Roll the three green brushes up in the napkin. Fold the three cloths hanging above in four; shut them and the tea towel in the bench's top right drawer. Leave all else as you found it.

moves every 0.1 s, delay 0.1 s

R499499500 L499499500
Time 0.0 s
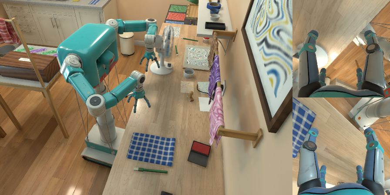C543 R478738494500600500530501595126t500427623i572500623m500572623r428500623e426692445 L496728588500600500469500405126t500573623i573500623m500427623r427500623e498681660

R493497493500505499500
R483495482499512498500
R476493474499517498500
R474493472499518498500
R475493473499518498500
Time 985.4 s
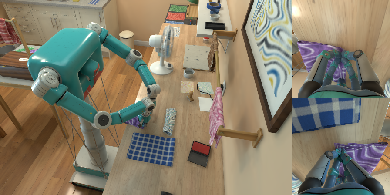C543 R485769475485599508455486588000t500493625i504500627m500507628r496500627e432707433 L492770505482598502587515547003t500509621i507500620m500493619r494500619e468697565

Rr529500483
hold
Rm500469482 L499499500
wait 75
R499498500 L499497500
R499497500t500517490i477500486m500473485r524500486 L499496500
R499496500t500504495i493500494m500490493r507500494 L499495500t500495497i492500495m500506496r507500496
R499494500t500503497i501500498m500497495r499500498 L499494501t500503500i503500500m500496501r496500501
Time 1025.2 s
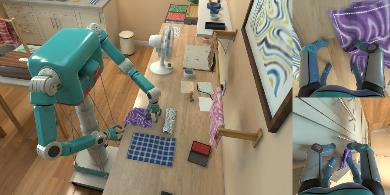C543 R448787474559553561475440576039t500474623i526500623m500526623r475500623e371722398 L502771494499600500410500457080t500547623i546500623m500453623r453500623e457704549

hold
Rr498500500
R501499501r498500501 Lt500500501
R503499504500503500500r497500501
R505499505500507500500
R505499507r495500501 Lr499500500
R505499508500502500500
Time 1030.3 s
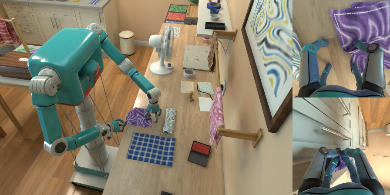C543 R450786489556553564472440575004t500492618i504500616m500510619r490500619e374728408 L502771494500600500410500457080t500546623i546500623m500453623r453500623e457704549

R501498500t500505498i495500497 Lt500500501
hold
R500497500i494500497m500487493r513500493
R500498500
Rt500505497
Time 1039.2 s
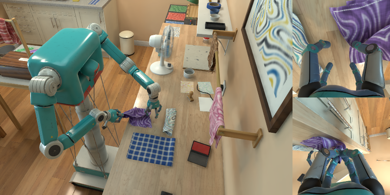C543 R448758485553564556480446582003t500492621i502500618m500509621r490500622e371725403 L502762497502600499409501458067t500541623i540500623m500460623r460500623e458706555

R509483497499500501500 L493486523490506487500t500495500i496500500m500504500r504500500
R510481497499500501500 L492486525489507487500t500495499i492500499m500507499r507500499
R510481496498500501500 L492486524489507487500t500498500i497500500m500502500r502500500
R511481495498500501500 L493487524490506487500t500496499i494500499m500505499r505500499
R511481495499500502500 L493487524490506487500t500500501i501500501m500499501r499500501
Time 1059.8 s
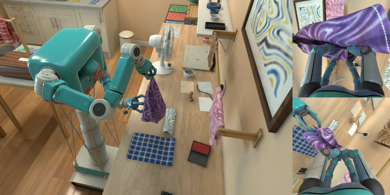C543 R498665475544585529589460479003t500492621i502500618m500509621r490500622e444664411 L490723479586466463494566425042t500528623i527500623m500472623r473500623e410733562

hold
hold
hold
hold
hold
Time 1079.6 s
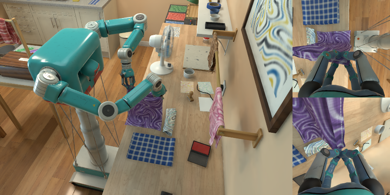C543 R514719494524587542589463527002t500492621i501500617m500508621r490500622e444686429 L464715506509592462414488450001t500508621i507500621m500494620r492500621e480646593

R502516517502499498500 L502516518503500500500
R503516517502500498500 L502516518e497506511
R502516517502500498500 L502516517502499499500
R502515517502500498500 L502516517502499499500
R502515516502500499500 L502516517503500500500
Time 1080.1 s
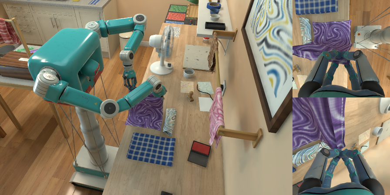C543 R516728503526585546587459527002t500492621i501500617m500508621r490500622e444690436 L465724515510594466415491449001t500508621i507500621m500494620r492500621e479650599

R502516517502499499500 L502516517503500500500
R502516517502499498500 L502517517
R503516517502500498500 L502516517502499499500
R503516517502500498500 L502516518503499499500
R502514516502500498500 L502515517
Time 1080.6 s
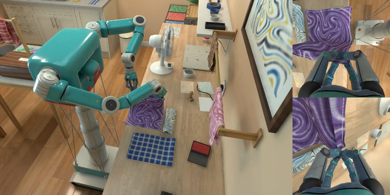C543 R517737512527583549586456526002t500492621i501500617m500508621r490500622e443692445 L467733524511595470415493448001t500508621i507500621m500494620r492500621e477655605

R501508510 L501508510
R500502504 L499502503
L499499500
L499499500501500500500
hold
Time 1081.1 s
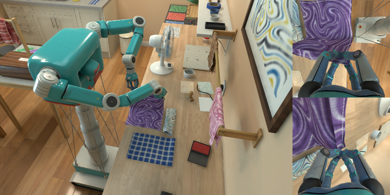C543 R518741517528581551586454525002t500492621i501500617m500508621r490500622e442692451 L468738529512595472415495447001t500508621i507500621m500494620r492500621e476657609

L499498500
hold
R499499498 L498498498
R498499491 L496498490503500500500e507497483
R496499482500500501500e500504481 L495498480506499500500
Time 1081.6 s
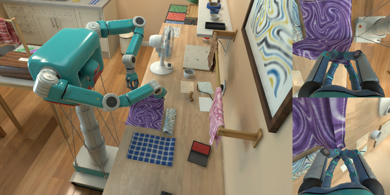C543 R518741516528581551586454525003t500492621i501500617m500508621r490500622e442692450 L468738528511596473415495447001t500508621i507500621m500494620r492500621e476657608

R496500477e498504480 L495500475507499501500
R496501478501500501500 L495501476507499501500
R496505482 L494505480506499501500
R496506484 L495507482505499501500
R497509484500500501500 L495510483504500502500
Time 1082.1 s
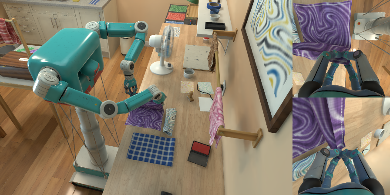C543 R516743505527581551586456525003t500492621i501500617m500508621r490500622e441696441 L466740516510598485416500445001t500508621i507500621m500494620r492500621e481657589

R497511485 L496512483504500502500
R497511486 L496513484504500501500
R497511486 L495513484504499501500
R496511485 L495513484504499502500
R497511485500500500500 L496512484504500502500
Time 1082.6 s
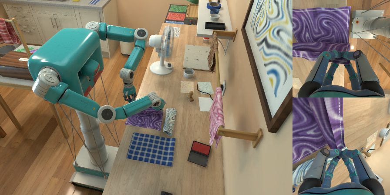C543 R515750497526582552587457525003t500492621i501500617m500508621r490500622e438699436 L464747507507599493417502445001t500508621i507500621m500494620r492500621e481663576

R497511486 L496512484504500501500
R497511486500500501500 L495512484504500501500
R497511486 L495512485505500501500
R497511487500500501500 L496512485506500501500
R497510487 L495513484507500501500e490509469
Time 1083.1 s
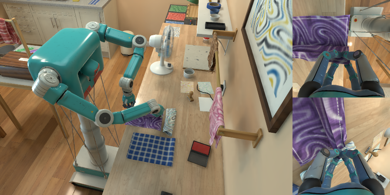C543 R513757490525582552587458525003t500492621i501500617m500508621r490500622e435702432 L462754499505600502417505445001t500508621i507500621m500494620r492500621e479669563

R497509487500500501500 L496513484507500500500
R497510487 L496512484507499500500
R497510488501500501500 L496513485507500500500
R497510488 L496513486507500500500
R497509487500500501500 L496513486507500500500
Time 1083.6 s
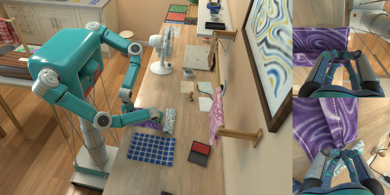C543 R512763483523582553588460524003t500492621i501500617m500508621r490500622e434704430 L461761491504599515417512446001t500508621i506500621m500494620r492500621e473675548

R497508487 L496513485506500500500
R498508489 L496512487505500499500
R498504494 L497507492
L498501498501500500500
R500499500
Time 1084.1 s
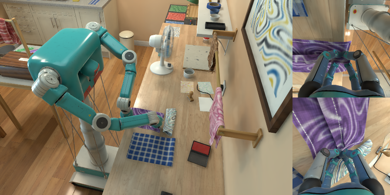C543 R511767477522582553588460525003t500492621i501500617m500508621r490500622e432705428 L459767485505597523417517447001t500509621i506500621m500494620r492500621e464681537

hold
hold
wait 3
R499499500i493500496m500485491 L499500500
Rt500509495i494500496r517500490 Lt500491495
R499499500t500506497i498500499m500490494r513500493 L499501500t500494496i491500494m500508495r510500494
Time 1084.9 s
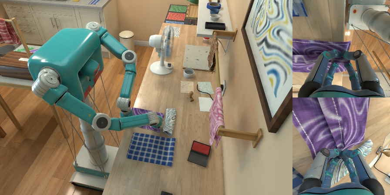C543 R511767477522582552588460525003t500492621i501500617m500508621r490500622e432705428 L459768485505597524417517447001t500509621i506500621m500494620r492500621e464681536

R499499500t500498500i508500503m500500499r503500498 Lt500502500i502500499m500498500r499500499
R499499500497501500500t500492501i514500505m500507501r495500500 L499500499t500507502i509500502m500491503r492500502
R499497499494501501500t500492502i515500506m500507502 L499499498t500508502i510500502m500490503r491500502
R499496500493501501500t500490502i514500505m500509502r490500501 Lt500508502i511500503m500488503r490500503
R499497499493501501500t500495501i508500502m500506501r494500501 L499498499i506500501m500493501r494500501
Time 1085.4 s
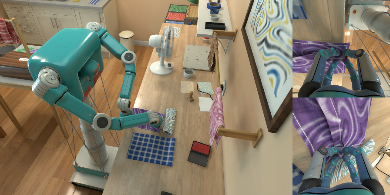C543 R511767477522585548589462526016t500485623i513500622m500514623r486500622e432705428 L459768484504597524417517447017t500516623i515500622m500486622r485500622e463682536

R497498497493501502500i504500500 L499498497499500500500t500502500m500497500
R496498494493501502500 L499498495498500500500
R496498492494501501500i501500500 L498499494498500500500
R496498492494501501500 L498499494498500500500
R496498493493501501500 L498498494497500500500
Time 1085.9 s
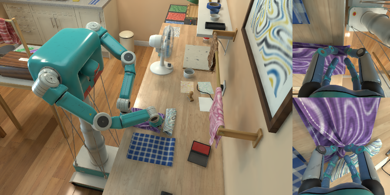C543 R510767474521591536590468528024t500481623i519500623m500519623r481500623e433703427 L459768482504598521417515447024t500519623i519500623m500481623r481500623e462682535

R496498493493501501500t500499500m500501500r499500500 L498498494497500500500t500501500m500499500
R496499493493501502500 L498498495498500501500
R496498492493501502500 L498498494498500501500
R496495492495500501500e502495493 L498495494497500500500
R496493490497500500500 L498492493495500500500
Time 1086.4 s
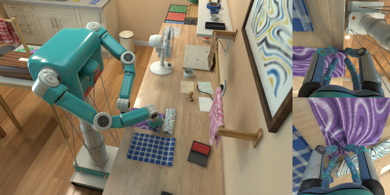C543 R508767469519595524592474530026t500480623i519500623m500520623r480500623e434702426 L458768478503599517417512446026t500520623i519500623m500480623r481500623e462682534

R496492489498500501500 L498490493495500501500
R496492490498500501500 L498491493496500501500
R497494495 L498494496
L499497499499500500500e501496499
hold
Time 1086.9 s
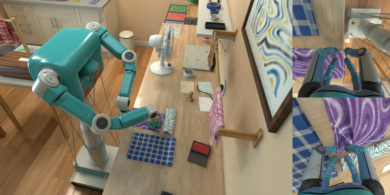C543 R506764465518596521592476531026t500480623i519500623m500520623r480500623e434701421 L458764475502599510417508445026t500520623i519500623m500480623r481500623e463681536

hold
hold
hold
R495495500499497500500t500499500i502500500m500502500r498500500
R490492501499493499500t500497500i504500500m500504500r497500500
R487492501499492499500m500503500r497500500
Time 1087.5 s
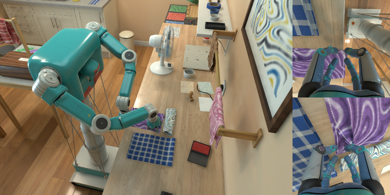C543 R505763465517596521591476534028t500479623i520500623m500521623r479500623e434700420 L458764475502599510417507445026t500520623i519500623m500480623r481500623e464680535

R487492500499492500500t500497500i504500500m500503500r497500500
R488492500499491500500t500497500i503500500m500503500r497500500
R488492500499491500500t500497500i504500500m500503500r496500500
R487492501499492500500t500497500m500503500
R488493501499492500500
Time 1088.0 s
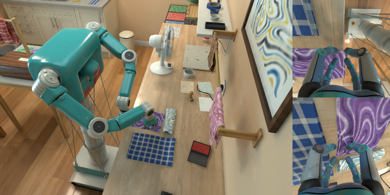C543 R499759465515597522584476549037t500475624i525500623m500525623r475500623e431700415 L458764475502599510417507445026t500520623i519500623m500480623r481500623e464680535

R492495500
hold
hold
hold
R505501507504503500500
R511503514508506501500t500501500
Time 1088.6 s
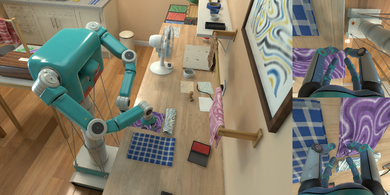C543 R496758465513597522581477553040t500473624i527500623m500527623r473500623e430700412 L458764475502599510417507445026t500520623i519500623m500480623r481500623e464680535

R514504517509508502500
R514504516509508501500
R512505514509508501500
R510506512509508501500
R507505509506505500500
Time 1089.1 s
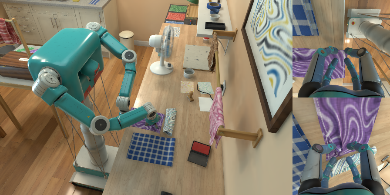C543 R503761473515593535588472538039t500474623i527500623m500527623r473500623e432702421 L458764475502599510417507445026t500520623i519500623m500480623r481500623e464680535

R504507505
R501507503
R500507501
R499508500
R499508500
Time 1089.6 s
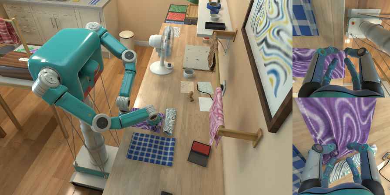C543 R506765476516591539590470533039t500474623i527500623m500527623r473500623e433704425 L458764475502599510417507445026t500520623i519500623m500480623r481500623e464680535

hold
R499500500
hold
hold
R499499500t500499500
R500500500t500497500i502500500m500502500r498500500
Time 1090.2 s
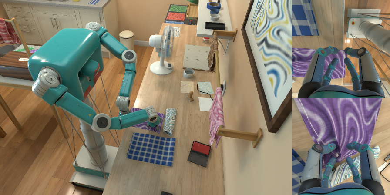C543 R506768476516591539590470533039t500474623i527500623m500527623r473500623e433704426 L458764475502599510417507445026t500520623i519500623m500480623r481500623e464680535

hold
R501498501501501500500t500496500i503500500m500503500r497500500
R502498500501502499500t500495500i503500500m500503500r497500500
R502498500501503499500t500494500i503500500m500503500r496500500
R501498500501503499500t500494500i503500500m500503500r496500500
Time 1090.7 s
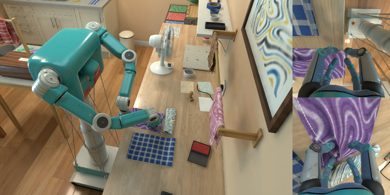C543 R507768476517590540590469531047t500470623i530500623m500530623r471500623e433704427 L458764475502599510417507445026t500520623i519500623m500480623r481500623e464680535

R501498500501502500500t500494500i504500500m500504500r496500500
R501498500501502500500t500494500i504500500m500504500r496500500
R501498500501502499500t500493500i505500500m500505500r495500500
R501498500501502499500t500494500
R501498500501502499500t500494500i504500500m500504500r496500500
